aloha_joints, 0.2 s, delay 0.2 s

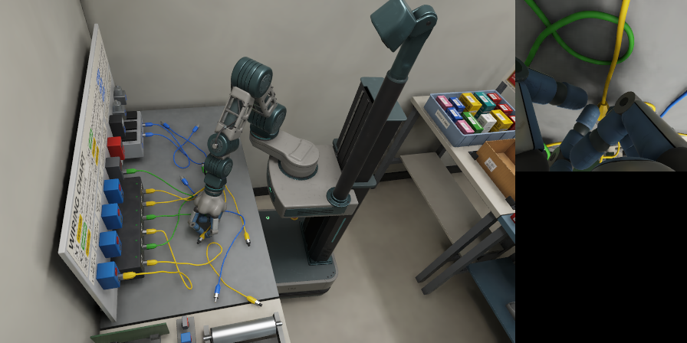R joints 39 -88 22 131 -6 3 -58, 423 226 839, 19 38 -91, -36 89 30, 34, tips 0 -31 128, -24 0 98, 0 22 154, -16 0 152. Torso joints 570. Base. Camera 414 835 1916, -15 -62 -77, -99 12 10
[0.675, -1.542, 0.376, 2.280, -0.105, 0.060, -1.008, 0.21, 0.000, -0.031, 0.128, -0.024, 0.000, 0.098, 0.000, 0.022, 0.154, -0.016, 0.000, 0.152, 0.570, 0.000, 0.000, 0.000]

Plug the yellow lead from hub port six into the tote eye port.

[0.675, -1.524, 0.415, 2.269, -0.113, 0.031, -1.027, 0.12, 0.000, -0.031, 0.128, -0.023, 0.000, 0.098, 0.000, 0.012, 0.150, -0.007, 0.000, 0.147, 0.570, 0.000, 0.000, 0.000]
